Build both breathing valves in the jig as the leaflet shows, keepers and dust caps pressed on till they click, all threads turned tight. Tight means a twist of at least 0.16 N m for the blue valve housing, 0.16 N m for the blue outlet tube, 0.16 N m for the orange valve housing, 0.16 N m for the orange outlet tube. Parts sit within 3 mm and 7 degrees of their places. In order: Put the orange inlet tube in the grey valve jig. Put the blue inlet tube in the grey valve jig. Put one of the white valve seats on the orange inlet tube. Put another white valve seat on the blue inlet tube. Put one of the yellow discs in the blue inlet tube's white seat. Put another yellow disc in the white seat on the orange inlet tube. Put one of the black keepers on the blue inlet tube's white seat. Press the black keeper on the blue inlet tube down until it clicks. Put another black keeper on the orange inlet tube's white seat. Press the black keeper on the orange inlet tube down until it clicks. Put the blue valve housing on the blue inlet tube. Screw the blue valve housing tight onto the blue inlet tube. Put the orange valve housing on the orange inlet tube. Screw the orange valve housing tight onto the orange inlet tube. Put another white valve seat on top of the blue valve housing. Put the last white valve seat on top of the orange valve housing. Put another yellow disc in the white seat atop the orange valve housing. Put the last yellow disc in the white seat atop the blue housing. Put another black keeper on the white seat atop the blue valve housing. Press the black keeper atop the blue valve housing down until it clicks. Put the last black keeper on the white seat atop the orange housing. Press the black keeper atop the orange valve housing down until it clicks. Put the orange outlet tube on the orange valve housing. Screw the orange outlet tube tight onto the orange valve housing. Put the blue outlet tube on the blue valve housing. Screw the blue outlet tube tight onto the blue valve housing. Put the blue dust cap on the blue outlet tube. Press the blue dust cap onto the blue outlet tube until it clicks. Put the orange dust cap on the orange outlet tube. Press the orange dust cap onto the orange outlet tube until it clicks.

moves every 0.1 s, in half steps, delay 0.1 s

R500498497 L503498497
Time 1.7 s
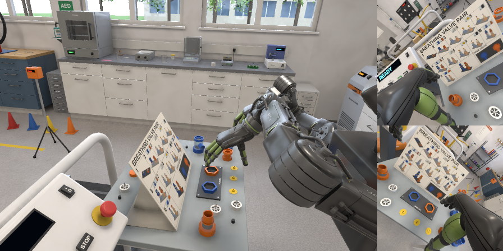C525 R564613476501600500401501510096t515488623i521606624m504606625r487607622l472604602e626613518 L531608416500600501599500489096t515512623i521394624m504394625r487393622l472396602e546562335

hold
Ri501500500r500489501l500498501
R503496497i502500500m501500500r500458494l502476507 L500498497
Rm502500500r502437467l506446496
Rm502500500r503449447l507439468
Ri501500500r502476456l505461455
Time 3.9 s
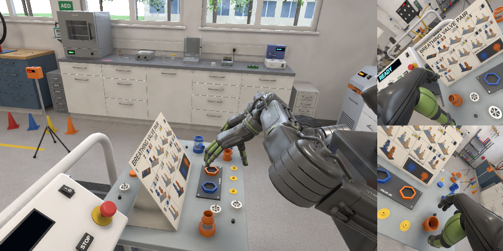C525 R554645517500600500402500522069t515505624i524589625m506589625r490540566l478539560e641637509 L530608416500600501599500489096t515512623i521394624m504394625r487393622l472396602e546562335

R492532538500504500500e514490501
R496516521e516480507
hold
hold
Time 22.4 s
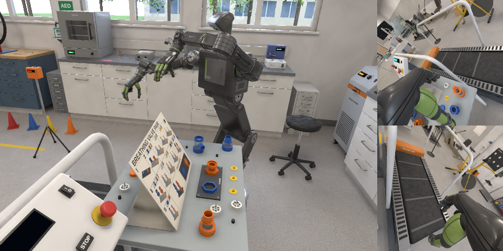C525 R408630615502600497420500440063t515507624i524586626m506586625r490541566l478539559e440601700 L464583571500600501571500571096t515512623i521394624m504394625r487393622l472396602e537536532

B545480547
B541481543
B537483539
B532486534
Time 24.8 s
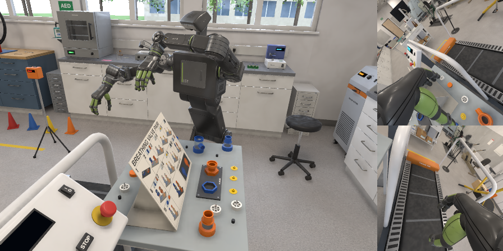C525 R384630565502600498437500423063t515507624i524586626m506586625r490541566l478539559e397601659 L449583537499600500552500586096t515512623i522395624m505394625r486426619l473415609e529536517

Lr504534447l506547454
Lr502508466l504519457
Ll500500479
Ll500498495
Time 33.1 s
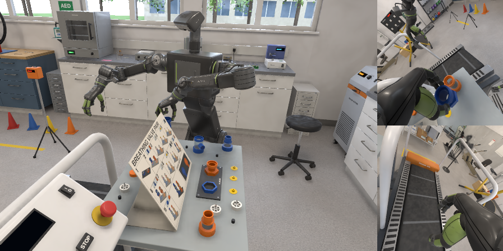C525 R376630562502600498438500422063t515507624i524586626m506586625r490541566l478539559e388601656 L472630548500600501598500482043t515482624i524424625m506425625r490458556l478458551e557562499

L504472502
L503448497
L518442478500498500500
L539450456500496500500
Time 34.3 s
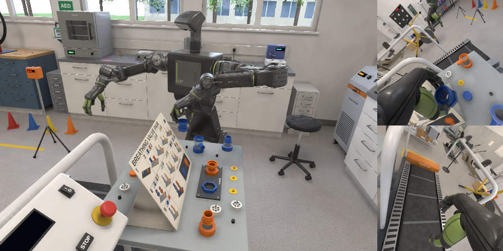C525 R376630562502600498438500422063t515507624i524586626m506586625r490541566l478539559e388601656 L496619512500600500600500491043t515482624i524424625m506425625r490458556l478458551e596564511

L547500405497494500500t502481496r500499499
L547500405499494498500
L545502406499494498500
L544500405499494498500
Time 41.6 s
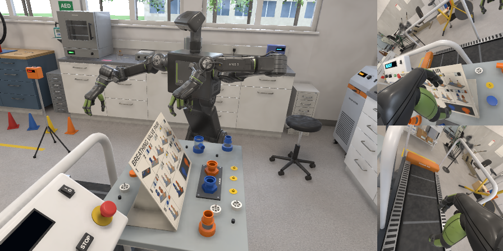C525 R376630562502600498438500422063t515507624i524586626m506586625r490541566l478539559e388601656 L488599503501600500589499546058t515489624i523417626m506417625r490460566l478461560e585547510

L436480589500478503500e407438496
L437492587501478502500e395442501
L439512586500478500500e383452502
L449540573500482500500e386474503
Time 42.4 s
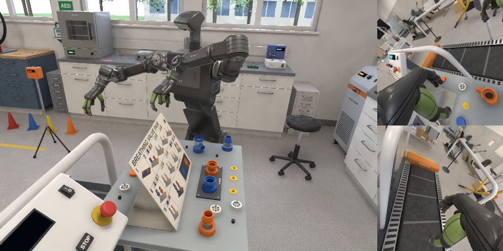C525 R376630562502600498438500422063t515507624i524586626m506586625r490541566l478539559e388601656 L466614533500600500575500566058t515489624i523417626m506417625r490460566l478461560e544539507

L489606486e455570480
L475600476
L463594468
L456586459
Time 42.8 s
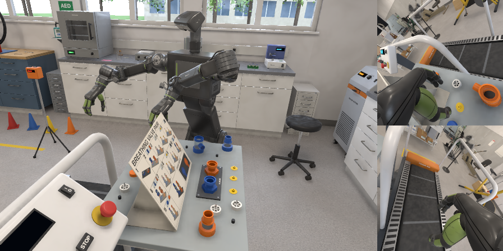C525 R376630562502600498438499422063t515507624i524586626m506586625r490541566l478539559e388601656 L461637529500600501575499566058t515489624i523417626m506417625r490460566l478461560e534555503

L450578451498500501500e459560500
L454564453e464544503
L462542464
L477522478
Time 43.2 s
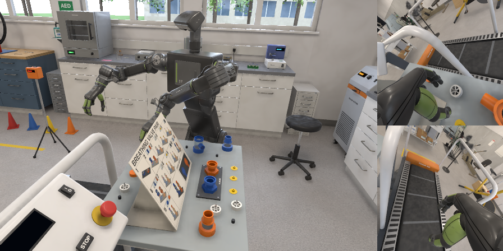C525 R376630562502600498438500422063t515507624i524586626m506586625r490541566l478539559e388601656 L451654519500600500575499566058t515489624i523417626m506417625r490460566l478461560e527566504

L492508491
hold
hold
hold
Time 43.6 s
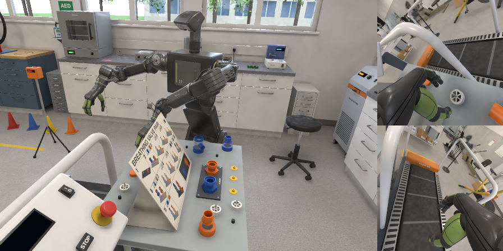C525 R376630562502600498438500422063t515507624i524586626m506586625r490541566l478539559e388601656 L448656517500600500575500566058t515489624i523417626m506417625r490460566l478461560e527567504

hold
hold
hold
L504498499
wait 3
L493514511e493526501
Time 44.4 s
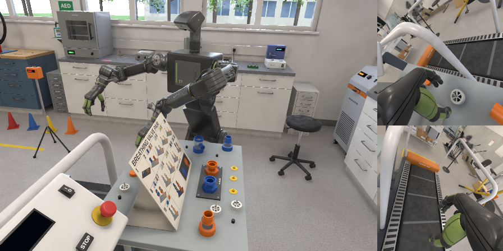C525 R376630562502600498438500422063t515507624i524586626m506586625r490541566l478539559e388601656 L449656517500600500575500566058t515489624i523417626m506417625r490460566l478461560e527567504

L487532519t500495500i500504500m500505500e487554500
L490540519e491562502
L493538511t500495500i500504500m500505500e495562504
L498538507500502500500t500497500e503560503
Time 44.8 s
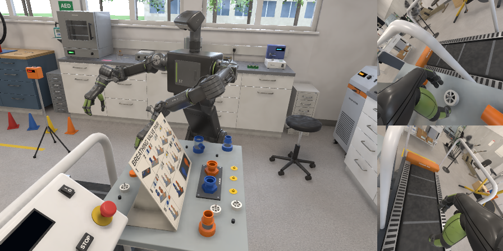C525 R376630562502600498438500422063t515507624i524586626m506586625r490541566l478539559e388601656 L446663520500600500575500566050t515485624i523420626m506421626r490460566l478461560e525580504

L501528502t500488499i500506499m500506499r500500498l501500498e510552502
L504518502t500496499i500503499m500503499r500500499l501500499e507534502
Lt500502500i501500500m500499500
L503498500i500498500r500500501l500500501
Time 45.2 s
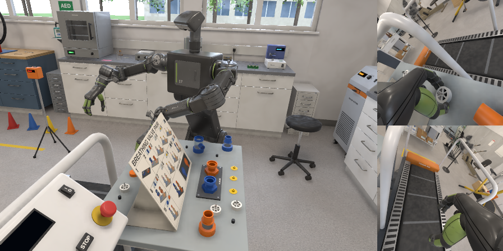C525 R376630562502600498438499422063t515507624i524586626m506586625r490541566l478539559e388601656 L446668520500600500575500566039t515478624i523425625m506425625r490460565l479461559e527587504

Lt500498501i500504501m500504501
Li500505500m500505500
Li500505500m500505500
Li500506500m500506500
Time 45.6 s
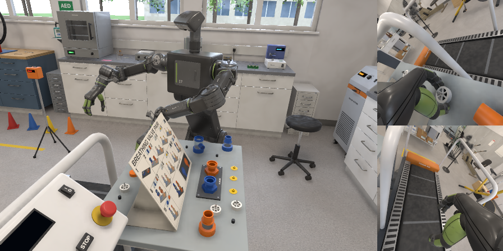C525 R376630562502600498438500422063t515507624i524586626m506586625r490541566l478539559e388601656 L446668520500600500575500566037t516479625i524427626m506427626r490460566l479461560e527587504

Lt500494499i500503499m500503499
Lt501483496i499507498m500507497r500500498l500499498
Lt502472492i499511497m499511496r500500497l501500497
Lt502470491i498513497m499513496l501500497
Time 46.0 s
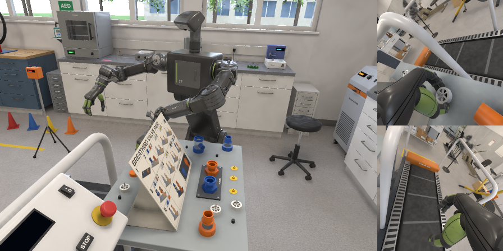C525 R376630562502600498438500422063t515507624i524586626m506586625r490541566l478539559e388601656 L446668520500600500575500566034t515478624i524429625m506429625r490460565l479461559e527587504

Li498515497m499514496r500500497l501500497
Lt502480495i499511498m500511497r500500497
Ll500500498
Lr499500497l500500498
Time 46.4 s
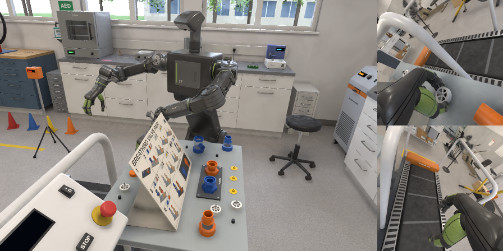C525 R376630562502600498438500422063t515507624i524586626m506586625r490541566l478539559e388601656 L446668520500600500575500566033t515477624i524429625m506429625r491460561l479461555e527587504

Ll500500498
L503494500
L505472503r500499498l500499498
L510446510
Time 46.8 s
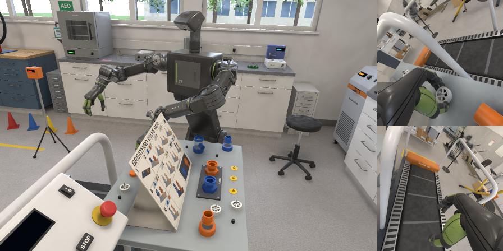C525 R376630562502600498438500422063t515507624i524586626m506586625r490541566l478539559e388601656 L446666520500600500575500566033t515477624i524429625m506429625r490460559l479460553e527585504

L527424524
L543412537r500499498l500499499e524444488
Re500502500 L549406540t502478494i498511497m500511496e522436492
L549404540t502475493i498512497m500512496r500499499l500499499e520434496
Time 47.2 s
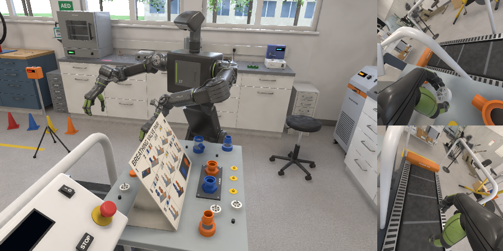C525 R376630562502600498438500422063t515507624i524586626m506586625r490541566l478539559e388601656 L453648527499600500575501566033t515477624i524429625m506429625r490459556l478459551e533574501

L543402537t502473491i498514496m500514495r500498499
L535398531t503471491m499514495
L527394524
L521390516e522428511
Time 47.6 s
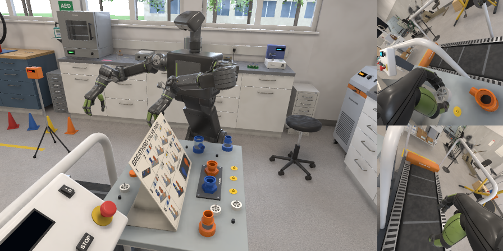C525 R376630562502600498438500422063t515507624i524586626m506586625r490541566l478539559e388601656 L461626534499600500575501566033t515477624i524430625m506429625r490457556l478458551e538560501

L515388509e524426514
L513388500
L527400483500506500500
L546420465500514500500t502475492i498512497m500512496
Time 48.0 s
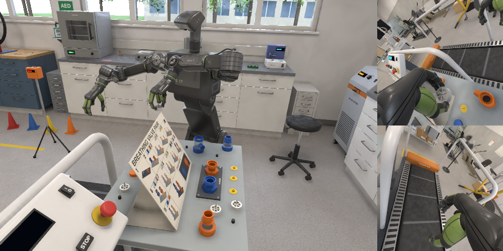C525 R376630562502600498438500422063t515507624i524586626m506586625r490541566l478539559e388601656 L465603533500600500577500564033t515477624i524430625m506429625r490457556l478458551e547547504

L568460447502520499500t502480495i498510498m500510497
L582498436502522499500
L588522433501524502500t502478494m500511496
L585530436501524502500t502475493i499513497m500512496e629556521
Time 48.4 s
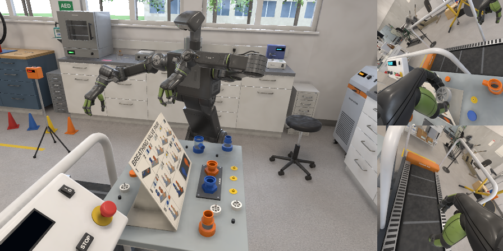C525 R376630562502600498438500422063t515507624i524586626m506586625r490541566l478539559e388601656 L481600520500600500586500551033t516477624i523429625m506429625r490457556l478458551e575554504

L582532436500524500500t502473491i499514496m500513495e617552533
L582532436499524498500t502471491i499515496m500514495e605550540
L583534434499524498500e592544546
L583534434500524500500
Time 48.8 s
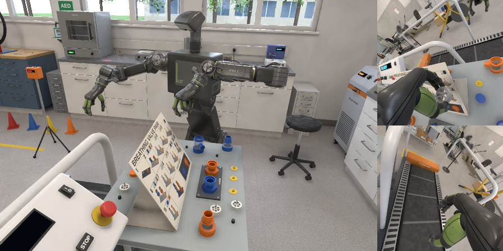C525 R376630562502600498438499422063t515507624i524586626m506586625r490541566l478539559e388601656 L499608506500600500594500535033t515477624i524430625m507429625r490457556l478458551e598565513

L583534434500524500500
L582536436500524500500
L577548440500524500500
L569562446499522498500
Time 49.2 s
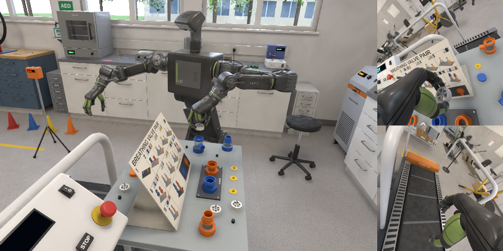C525 R376630562502600498438499422063t515507624i524586626m506586625r490541566l478539559e388601656 L516617491500600501598500518033t515477624i524430625m507429625r490457556l478458551e610572522

L557576456497518500500
L546588465497514500500
L531598478499510498500
L518598488500506500500t503474492i498513497m499513496
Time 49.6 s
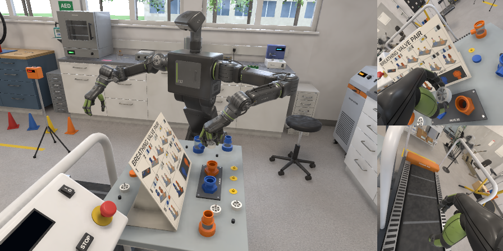C525 R376630562502600498438499422063t515507624i524586626m506586625r490541566l478539559e388601656 L526636483500600501600500508033t515477624i524430625m507429625r490457556l478458551e612576524

L507580496t503480495i498510498m499510497
L504556502t503477493i498511497m499511496e492504491
L501526502t503479494m500510496
L500504503i498510498m500510497
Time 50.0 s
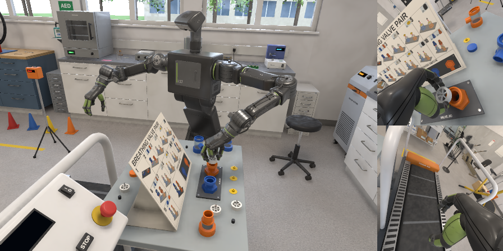C525 R376630562502600498438500422063t515507624i524586626m506586625r490541566l478539559e388601656 L527649482500600501600500507033t516477624i524429625m506429625r490457556l478458551e610578522

Lt502479495
hold
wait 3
L498498501
Lt500480495
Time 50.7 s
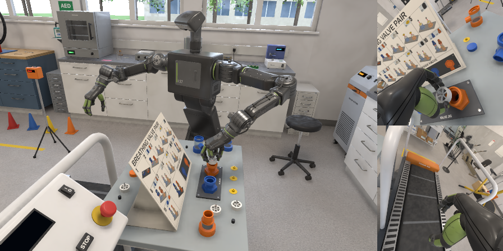C525 R376630562502600498438500422063t515507624i524586626m506586625r490541566l478539559e388601656 L527650482500600501600500507034t517477625i523429626m506429625r490457556l478458551e610578522

hold
hold
L503504513494500499500
L506510523490500498500
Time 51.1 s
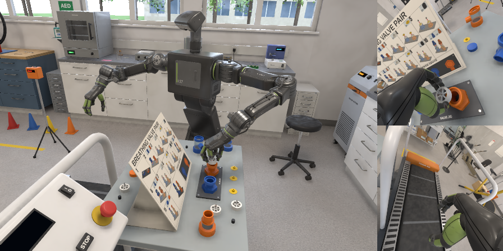C525 R376630562502600498438500422063t515507624i524586626m506586625r490541566l478539559e388601656 L527650482500600500600500507034t515477624i523429626m506429625r490457556l478458551e611578522

L506512523489500499500
L503512516489500499500
L502510509
L501508504
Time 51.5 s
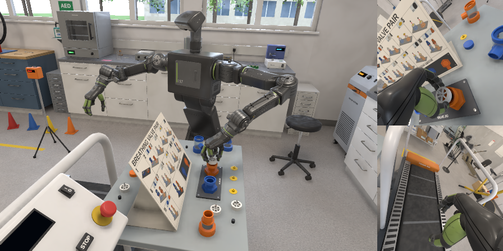C525 R376630562502600498438499422063t515507624i524586626m506586625r490541566l478539559e388601656 L528653486501600492600499507034t515477624i523429626m506429625r490457556l478458551e612578524

L501504504
L502502506
L503502503507500502500
L502502499514500501500
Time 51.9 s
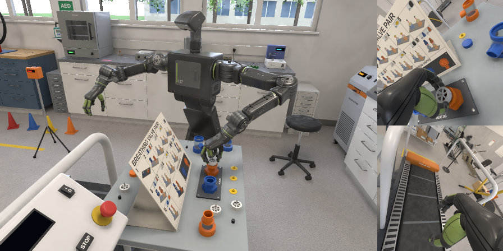C525 R376630562502600498438500422063t515507624i524586626m506586625r490541566l478539559e388601656 L528654487501600493600499507034t515477624i523429626m506429625r490457556l478458551e612578524

L500504497513500500500
L500510497508500501500
L502514499t501478494i499511497m500511496
L503516500t502475493i499513497m500512496
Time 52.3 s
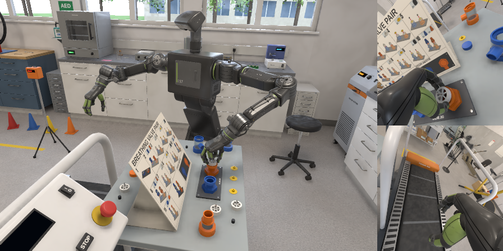C525 R376630562502600498438499422063t515507624i524586626m506586625r490541566l478539559e388601656 L528655486500600501600500507033t515478625i523429625m506429625r490457556l478458551e610579522

L504516502499500498500t502472491i499513497m499512496
Lt502470490m499512496
hold
Lt502471491i498513497
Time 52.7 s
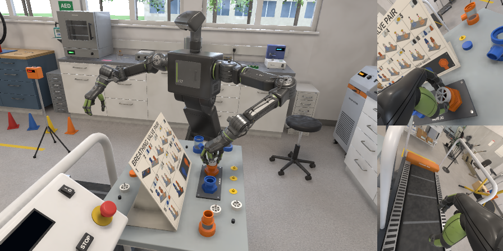C525 R376630562502600498438499422063t515507624i524586626m506586625r490541566l478539559e388601656 L528656486500600500600500507033t515478624i524430625m506430624r490457556l478458551e610579522

L504512502
L504506502
L504498502t502478494i499510498m500509498
L504498502t501492498i500504499m500503499
Lt500501500i500499500m500499500
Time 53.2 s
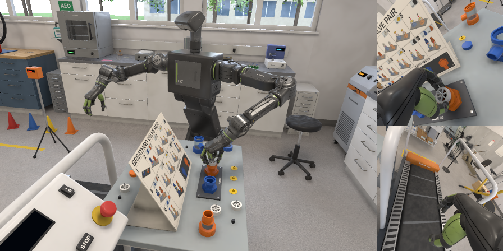C525 R376630562502600498438500422063t515507624i524586626m506586625r490541566l478539559e388601656 L528655486500600501600500507033t515478624i523430625m506429625r490457556l478458551e611579522

Lt500503500i500497500m500497500
Lt500505500i500495500m500496500
L501498502
Li500498500m500497500
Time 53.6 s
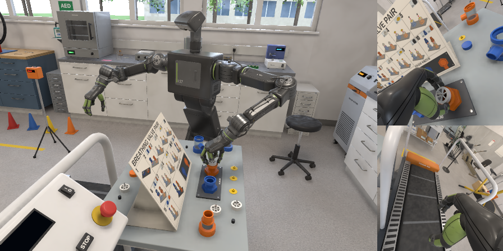C525 R376630562502600498438499422063t515507624i524586626m506586625r490541566l478539559e388601656 L528655486501600501600499507042t515483624i524425625m506426624r490457556l478458551e611579523

hold
L500494500t500505500i500496500m500495500r500501502l500501501
L501478502t500504500m500496501r500504503l501502505
L501462502i500496500r500501505l500501504
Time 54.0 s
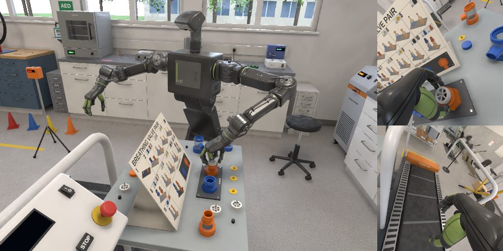C525 R376630562502600498438500422063t515507624i524586626m506586625r490541566l478539559e388601656 L528655486501600501600499507049t515486624i524422625m506422624r490457557l478459551e611578523

L501458502r500501504l501502504
L500464503m500499500r499499505l500501504
L498478501t500499500r500501505l501501504
L500492500r500501504
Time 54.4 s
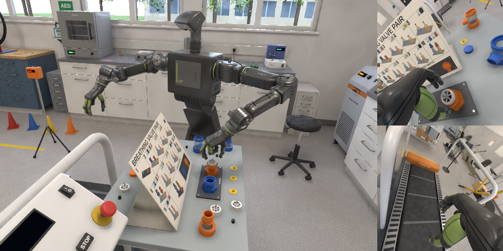C525 R376630562502600498438499422063t515507624i524586626m506586625r490541566l478539559e388601656 L528647486501600500600499507053t515487624i524420625m506420625r490459563l478461557e613577524

Lr500500502
L501498502r500500501l500500501
L503496500t500503500i500497500m500497500
L509490482500498500500
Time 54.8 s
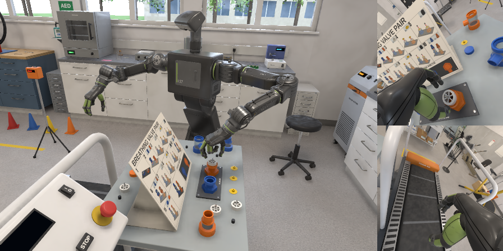C525 R376630562502600498438500422063t515507624i524586626m506586625r490541566l478539559e388601656 L528646486501600501600499507053t515487624i524419625m506419625r490460566l479461559e613577524

L514486460500494500500
L522496438500490500500
L529510419498488501500
L533518411498486501500
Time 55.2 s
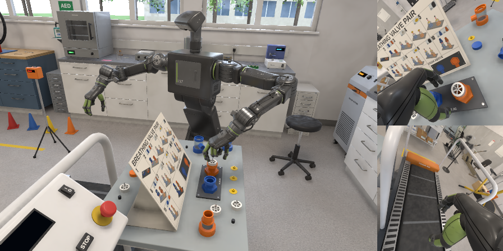C525 R376630562502600498438500422063t515507624i524586626m506586625r490541566l478539559e388601656 L533646473500600501599500513057t515489624i524417625m506417625r490460566l479461560e610578522

L533518411500486500500e472500472
L533516414499486498500e463502468
L532514412497486500500
L530516413497486500500
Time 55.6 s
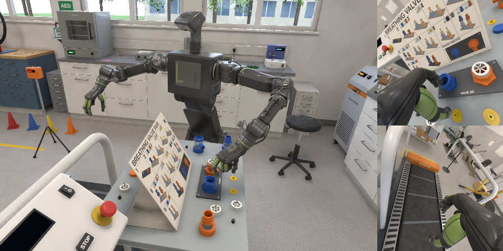C525 R376629562502600498438499422063t515507624i524586626m506586625r490541566l478539559e388601656 L539650453500600501597500524057t515489624i524417625m506417625r490460566l479461560e603579515

L532516412497486500500
L530514413497486500500
L529514419499488498500
L523510437499490498500
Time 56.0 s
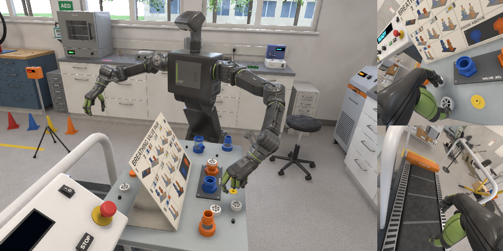C525 R376630562502600498438499422063t515507624i524586626m506586625r490541566l478539559e388601656 L546654434500600501594500533058t515489624i524417625m506417625r490460566l479461560e590585508

L516506459
L509502480497496500500
hold
hold
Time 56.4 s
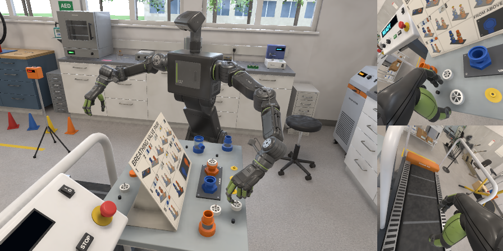C525 R376630562502600498438500422063t515507624i524586626m506586625r490541566l478539559e388601656 L548656428500600500593500536058t515489624i524417625m506417625r490460566l479461560e583587505

hold
L497514513
L495532522t500494500i500505500m500505500
L496540521
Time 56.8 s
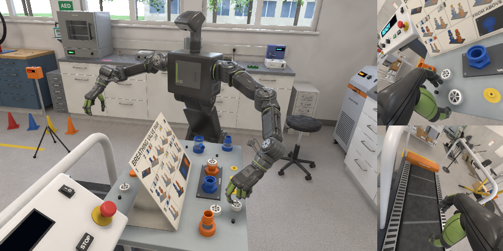C525 R376630562502600498438500422063t515507624i524586626m506586625r490541566l478539559e388601656 L547659430500600500593500536056t515488624i524418625m506418625r490460566l479461560e585588506

L497538515t500495500i500505500m500505500
L496536508t500496500i500502500m500501500
L498530504t501488498i499506499m500505499r500500498l500499498
L500516503t500497500i500502500m500502500r499500500l501500500
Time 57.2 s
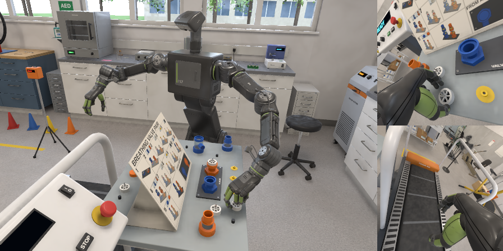C525 R376630562502600498438499422063t515507624i524586626m506586625r490541566l478539559e388601656 L546668432500600500593500536043t515481624i524424625m506423625r490460565l478461559e584593507

Lt500503500i500499500m501500500r500500501
Lt499507501m500498501l500500501
Lt500498500i500504500m500504500
Lt500496500
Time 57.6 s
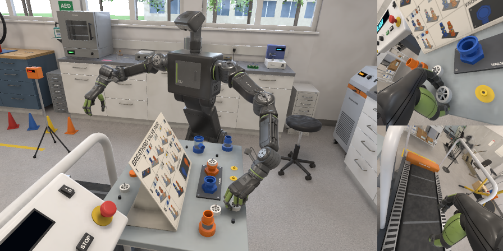C525 R376630562502600498438499422063t515507624i524586626m506586625r490541566l478539559e388601656 L547668432500600500593500536044t515482624i524424625m506424625r490460566l479461560e584593507

Lt500495500m500505500
Lt500496500i500505500m500505500
Lt500501500i500499500m500505500
Lt500496500i500502500m500502500
Lt501484497i499506499m500505498r500500498l501500498
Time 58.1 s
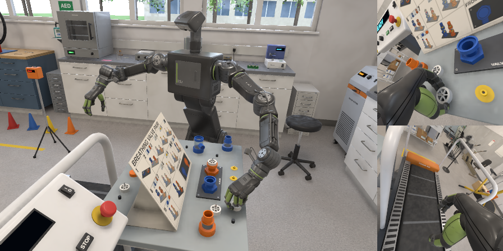C525 R376630562502600498438500422063t515507624i524586626m506586625r490541566l478539559e388601656 L546668432500600500593500536037t515480624i524428625m506430626r490460566l478461560e584593507

Lt502474493i499512497m500509496r500500497
Lt501480495i499509498m500508497l501500497
Lt501480495i499512498m500510497r500500497
Lt501480495m500511497r500500497l501500497
Lt502479494i499512497r500500497
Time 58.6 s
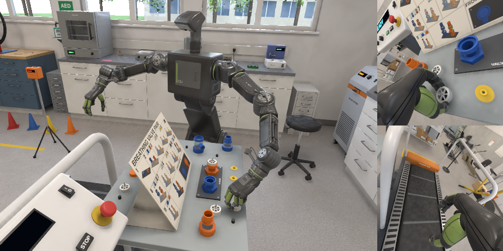C525 R376630562502600498438500422063t515507624i524586626m506586625r490541566l478539559e388601656 L547668432500600500593500536033t515477624i524428626m506430625r490460563l479461556e584593507

Lt502478494r500500497l500500498
L500494503t502477494i498512497m499511496r500500497l500500498
L500474503l500500498e506482495
L498452504t502476493i498513497m499512496r500499498l500499498e518464500
